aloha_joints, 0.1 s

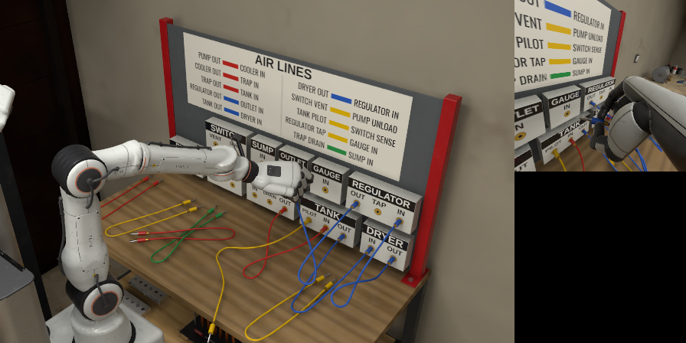R joints 13 -3 116 -80 25 112, 683 -197 297, 58 -1 -81, 41 -86 31, 0, tips 24 50 154, 27 78 157, 9 64 89, -14 61 79, -31 59 72. Torso joints 439. Base. Camera -510 -989 1251, 66 53 -53, 62 -78 0
[0.218, -0.053, 2.029, -1.400, 0.445, 1.946, 0.00, 0.024, 0.050, 0.154, 0.027, 0.078, 0.157, 0.009, 0.064, 0.089, -0.014, 0.061, 0.079, -0.031, 0.059, 0.072, 0.439, 0.000, 0.000, 0.000]

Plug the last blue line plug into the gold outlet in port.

[0.057, 0.039, 1.931, -1.334, 0.765, 1.942, 0.00, 0.026, 0.064, 0.147, 0.029, 0.064, 0.149, 0.009, 0.064, 0.089, -0.014, 0.061, 0.079, -0.030, 0.059, 0.072, 0.439, 0.000, 0.000, 0.000]
